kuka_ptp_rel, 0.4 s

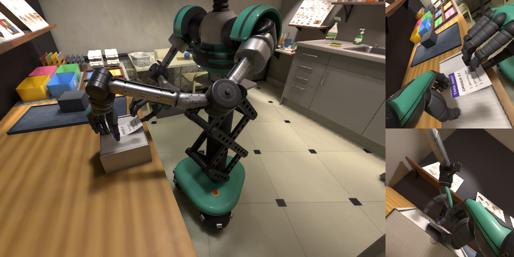R joints 43 17 -87 108 -55 -90 85, 464 55 944, 83 -5 -55, 55 1 83, 31, tips 15 22 123, 21 67 125, 5 68 125, -13 67 121, -27 69 109. L joints 62 21 -45 69 72 -86 -51, 566 80 920, -1 13 -99, -11 99 13, 58, tips 15 -11 124, 21 -83 126, 4 -84 125, -12 -83 122, -28 -86 109. Torso joints 278. Base. Camera 630 656 1291, -47 -68 -57, -82 57 0

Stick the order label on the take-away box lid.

R: PTP_REL {A1 5.52, A2 25.68, A3 -1.19, A4 19.85, A5 10.80, A6 25.11, A7 4.03}
R: GRIP(35.2)
R: SET_thumb({thumb_x 0.5, thumb_y 2.1, thumb_z 1.2})
R: SET_index({index_x 0.0, index_y 4.4, index_z 0.0})
R: SET_middle({middle_x -0.6, middle_y 4.1, middle_z 0.0})
R: SET_ring({ring_x 0.0, ring_y 4.4, ring_z 0.0})
R: SET_little({little_x 0.0, little_y 4.3, little_z 0.0})
L: PTP_REL {A1 -2.55, A2 4.36, A3 1.29, A4 10.35, A5 1.03, A6 -2.33, A7 5.09}
L: GRIP(57.5)
L: SET_index({index_x 0.5, index_y 1.0, index_z -0.3})
L: SET_middle({middle_x 0.1, middle_y 1.4, middle_z -0.3})
